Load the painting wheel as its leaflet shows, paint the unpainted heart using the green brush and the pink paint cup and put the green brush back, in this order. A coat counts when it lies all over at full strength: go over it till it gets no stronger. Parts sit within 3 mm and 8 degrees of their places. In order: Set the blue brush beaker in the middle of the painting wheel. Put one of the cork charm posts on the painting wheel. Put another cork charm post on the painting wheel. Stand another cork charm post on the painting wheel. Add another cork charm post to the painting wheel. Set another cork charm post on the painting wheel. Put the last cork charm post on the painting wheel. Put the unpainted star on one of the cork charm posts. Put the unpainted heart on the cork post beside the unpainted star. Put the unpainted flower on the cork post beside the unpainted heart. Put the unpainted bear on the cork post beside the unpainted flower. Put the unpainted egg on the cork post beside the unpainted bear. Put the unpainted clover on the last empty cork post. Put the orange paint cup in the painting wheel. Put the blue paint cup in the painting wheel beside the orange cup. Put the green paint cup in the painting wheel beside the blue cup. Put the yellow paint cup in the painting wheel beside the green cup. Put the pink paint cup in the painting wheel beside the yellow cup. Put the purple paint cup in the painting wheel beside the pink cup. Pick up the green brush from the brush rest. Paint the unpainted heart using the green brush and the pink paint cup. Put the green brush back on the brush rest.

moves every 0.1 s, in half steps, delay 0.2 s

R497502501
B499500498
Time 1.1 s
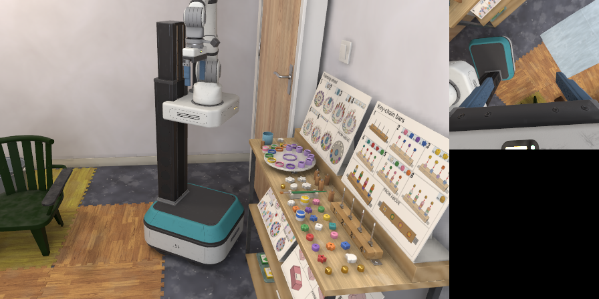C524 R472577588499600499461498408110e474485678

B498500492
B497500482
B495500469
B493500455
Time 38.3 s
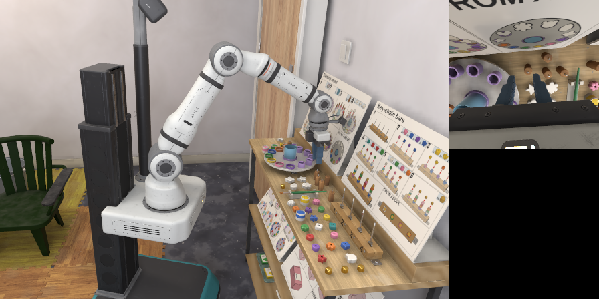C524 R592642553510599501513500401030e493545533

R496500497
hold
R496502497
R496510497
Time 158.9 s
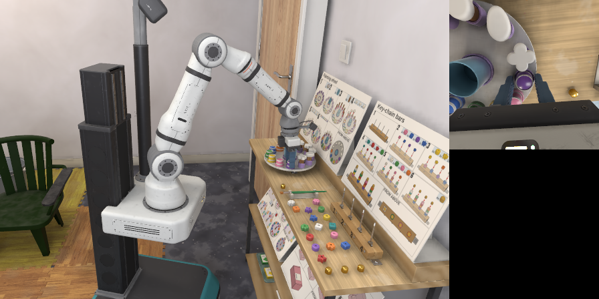C524 R568650561511599500513499401036e480539535

R499468494502500500500
R498474489501500504485
R498484471499500514500
R496492448497500524500
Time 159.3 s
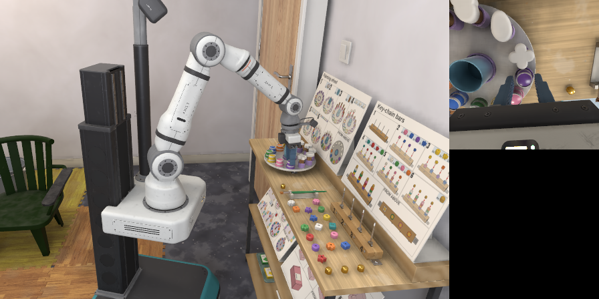C524 R569646561511599501513499401036e478539534

R498498430497500532500
R500502422497500536500
R500502420494500538500
R498500420494500538500
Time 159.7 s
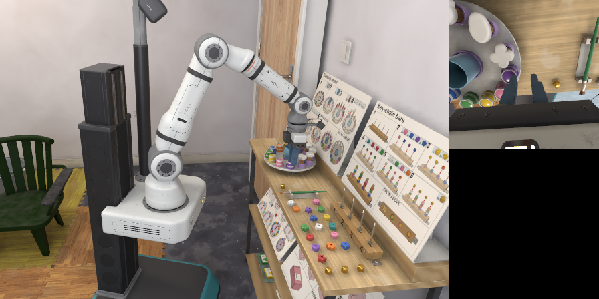C524 R568644552496600500513500401021e483540532

R498500422495500536500
R498500422495500536500
R498502422496500538500
R498504422497500536500
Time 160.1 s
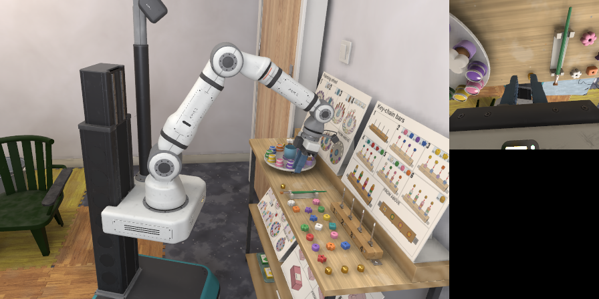C524 R569644536470595496512500401021e496546528

R499512436496498530500
R497520456496498520500
R497518477498500510500
hold
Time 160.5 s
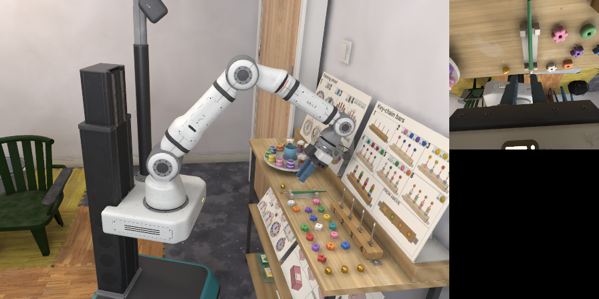C524 R569645521448585494512500401021e508554523

R496500497500500500500
R498500500
hold
R490508498
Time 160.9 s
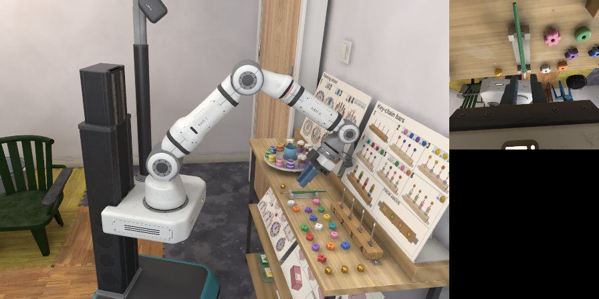C524 R569647519444582493512500401021e511557522

R483518494
R477530493
R479540494
R484542497
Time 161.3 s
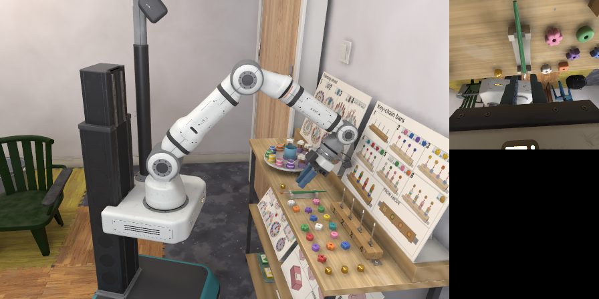C524 R568649518444582493512500401021e511556522

R493540496
R496528497
R496516497
R496516497500500500479
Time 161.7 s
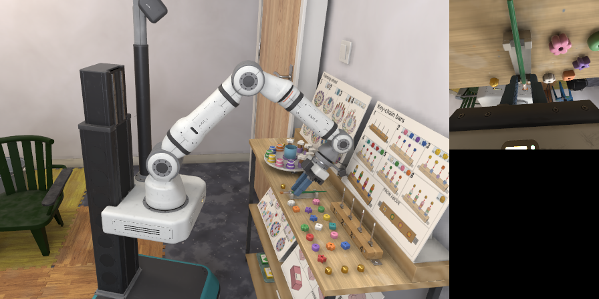C524 R565657518444582493512500401021e512558522

hold
hold
hold
hold
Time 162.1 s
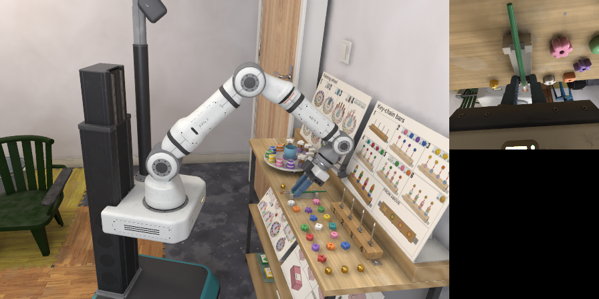C524 R565657518443582493512500401015e513559522

hold
R494508499500500498500
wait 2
R494492499500500498500
R495470503499500494500
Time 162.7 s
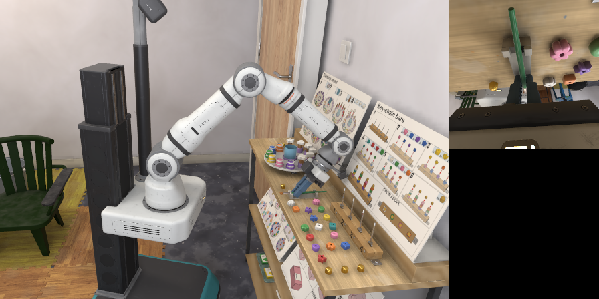C524 R565658518443582492513500401008e513559522

R493434523500502478500
R493406545500502459500
R491394565500502441500
R490400578500504429500
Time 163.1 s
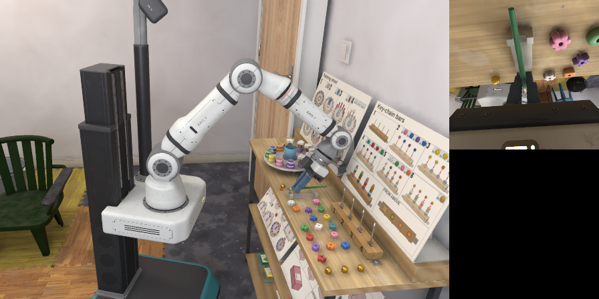C524 R565652520448585492512499401008e507554523

R489420585502506421500
R488440589505506417500
R490468590505506417500
R491488586504506419500
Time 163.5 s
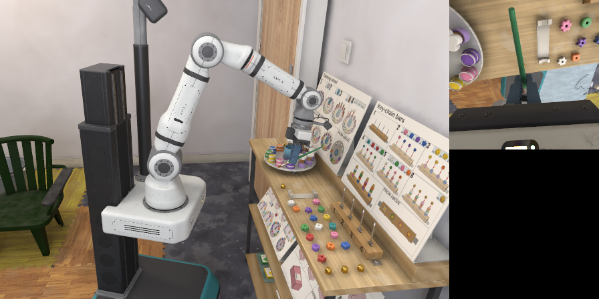C524 R563632535493600493508493401008e474537527

R494500570505504434500
R493500552508500453500
R496502538505500464500
R495502536503502466500
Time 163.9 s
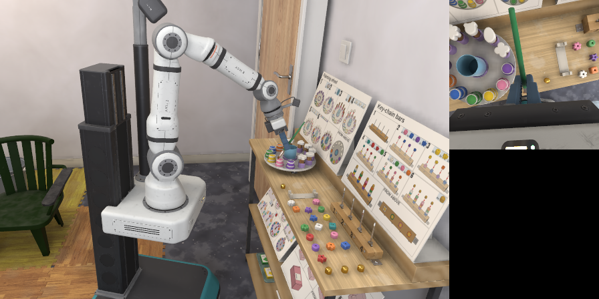C524 R562628553546589495500494400008e449533525

R495504536503502466500
R494514531504502470500
R495520524505500476500
R498514512
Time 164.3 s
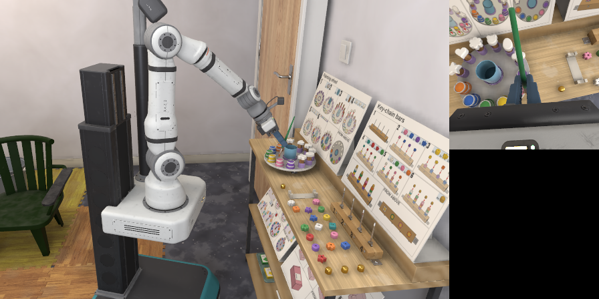C524 R561628561566575497499497400008e445533524

hold
R498500498
hold
hold
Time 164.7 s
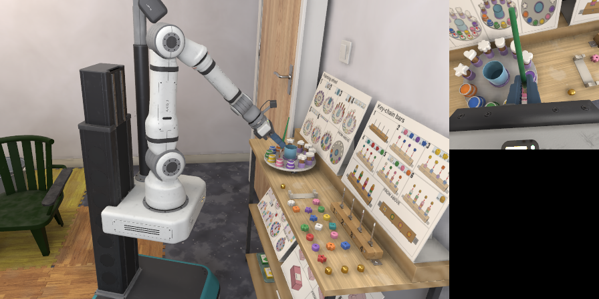C524 R561631565573568499499499400008e447533525

R496502497500500498500
hold
hold
hold
R498502500
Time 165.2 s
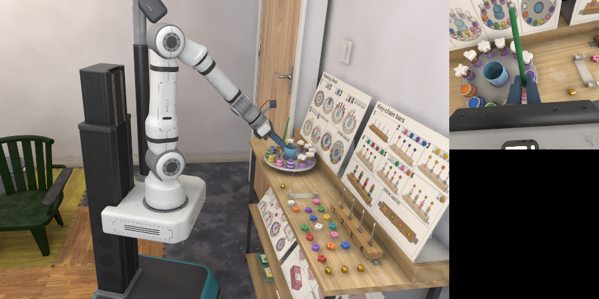C524 R561631565574567499499500400008e447533525

R502506500
R504508503
R502508500
R500508500
R498508498
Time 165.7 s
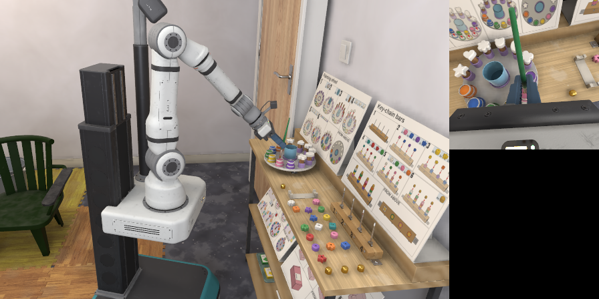C524 R562632565574567499499500400008e449533526

R496508497
hold
hold
hold
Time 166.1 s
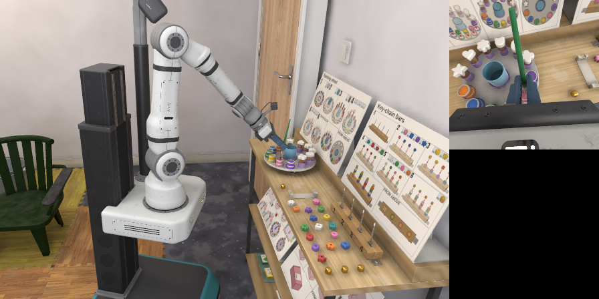C524 R562633566574567499499500400008e450533527

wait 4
R496498499
R496494499
R498484500
R500474500
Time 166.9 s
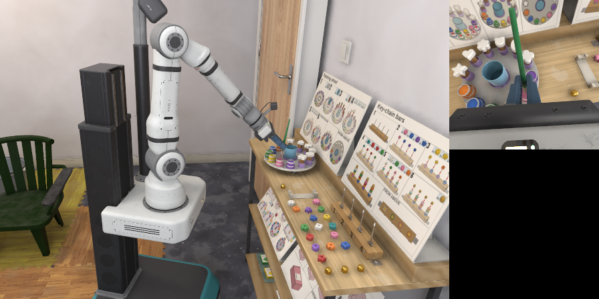C524 R562633566574567499499500400008e450533526

R506466509
R515464526501498496500
R534470552501494494500
R550478574500490490500
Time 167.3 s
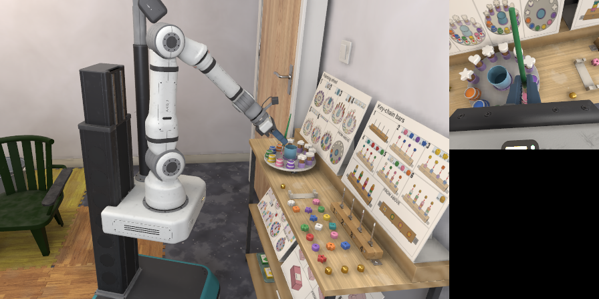C524 R563627567574567499499500400008e447533525

R560488586500488488500
R562496588500488488500
R560500586502488488500
R556504583502490490500
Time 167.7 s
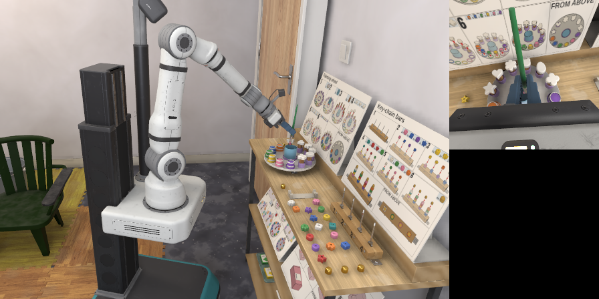C524 R574623583578562504506500400008e455533531

R542514564502492492500
R526522540501494494500
R511518517
hold
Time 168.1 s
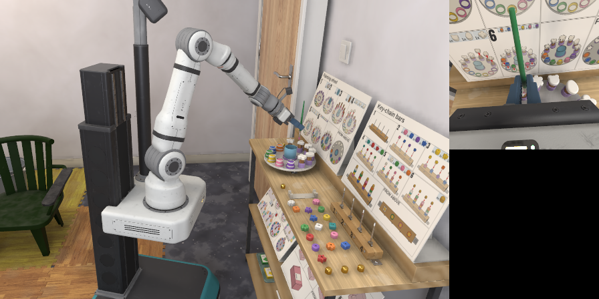C524 R585625598581558509512500401008e468536541

R495500497500500498500
hold
R496502497
hold
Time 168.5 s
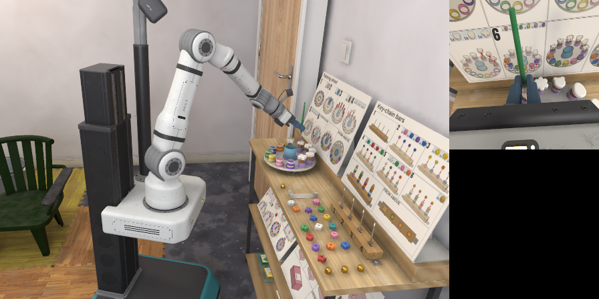C524 R586626600582557511513500401008e470537543

hold
R495502495
R495504495
hold
R496506497
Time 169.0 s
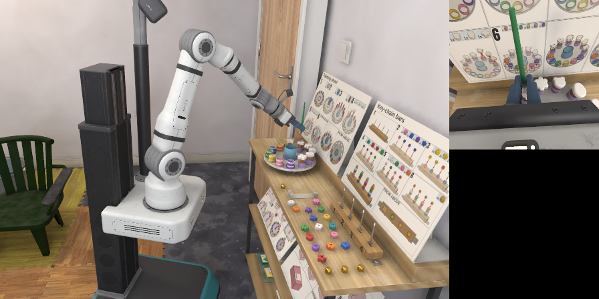C524 R586626600582557510513500401008e470537543

R496506497
R496506497
R496506497
hold
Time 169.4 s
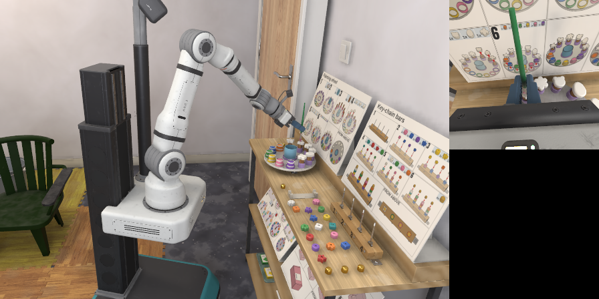C524 R586627599582557511513500401008e470538543

R496502497
hold
hold
hold
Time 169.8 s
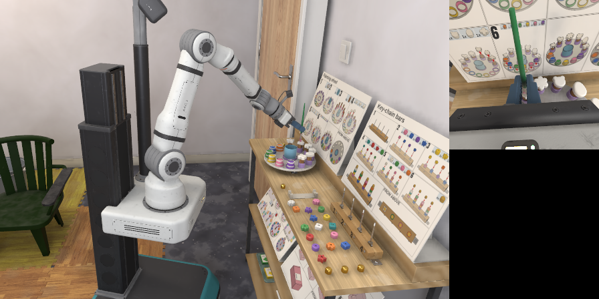C524 R586627599582557510513500401008e471538543

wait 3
R495504497
hold
R496502497
R496502497
hold
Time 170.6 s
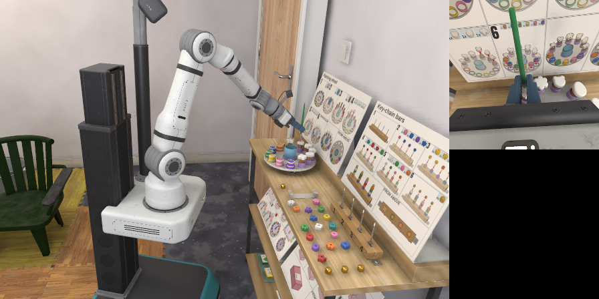C524 R586627599582556511513500401008e471538543

hold
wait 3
R494504499
hold
R496502497
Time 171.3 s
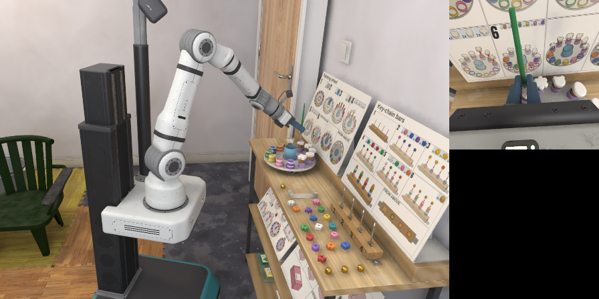C524 R586627599582557511513500401008e470538543

hold
hold
hold
hold
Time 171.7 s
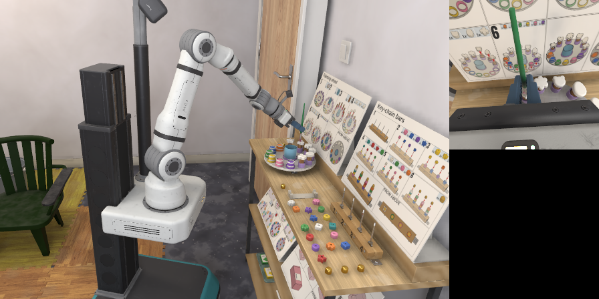C524 R586627599582557511513500401008e470538543

hold
R494504499
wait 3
R493504496
R489504496
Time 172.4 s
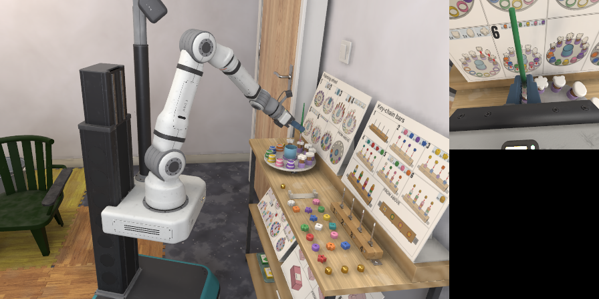C524 R586627599582556510513500401008e470538543

R483504494
R481504494
R491504496
R504504499
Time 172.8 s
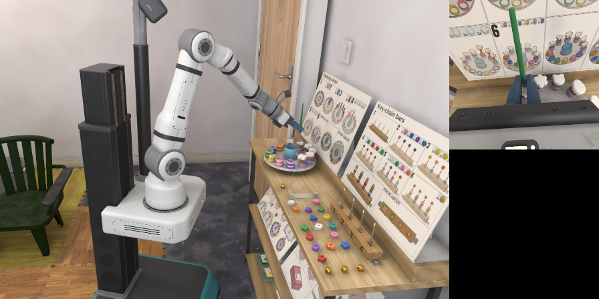C524 R584627599582556511513500401008e470537543

R512504500
R512504500
R511504504
R510504512
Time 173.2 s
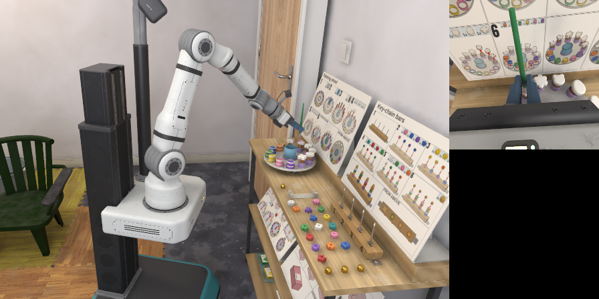C524 R585627599582557511513500401008e470537543

R509504518
R509506518
R499504504500500500500
R490504488
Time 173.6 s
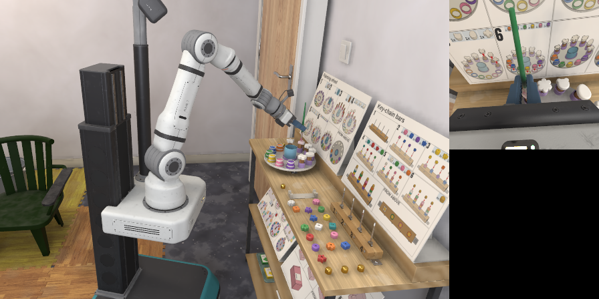C524 R587627602582557510513499401008e472538545

R484504478
R484504478
R495504483
R508504483
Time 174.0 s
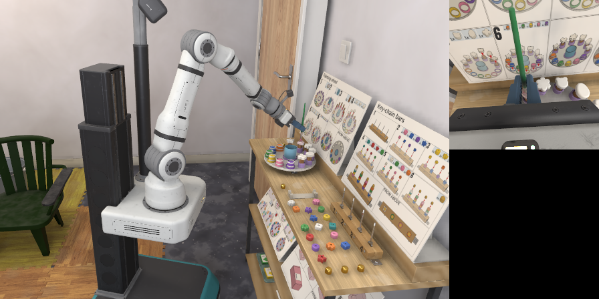C524 R586627600582557510513500401008e471538544

R516504481
R514506480
R502504492
R487504505
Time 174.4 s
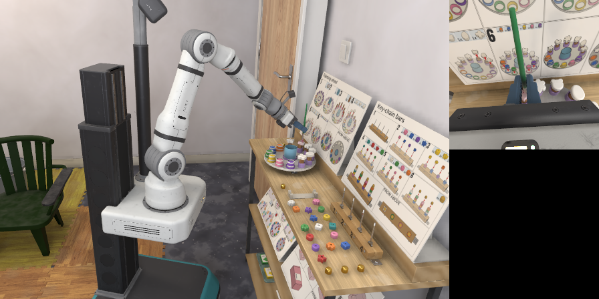C524 R588627597582557510513500401008e471538543

R480504510
R480504510
R487504505
hold
